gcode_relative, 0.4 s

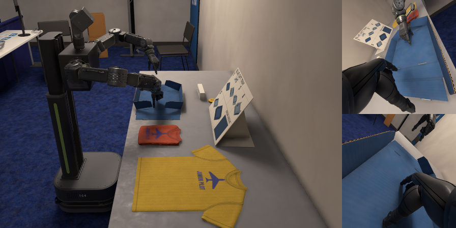R 496 -66 11, 1 0 -100, 17 99 1, 61, tips 13 -11 103, 13 88 104, 5 37 63, -8 34 56, -18 33 50. L 469 241 111, 1 0 -100, -55 84 -1, 61, tips 13 10 103, 13 -89 104, 5 -37 63, -8 -33 56, -18 -32 50. Base. Camera 560 -1746 808, 2 89 -46, 100 -2 1

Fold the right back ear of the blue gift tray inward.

T1 G91 G1 X0.0 Y0.0 Z0.0 A0.0 B0.0 C0.0 S45.4
T1 M100 (thumb) 0.0 -2.3 0.0
T2 G91 G1 X-48.7 Y3.4 Z-11.9 A-0.4 B0.0 C-11.6 S60.4
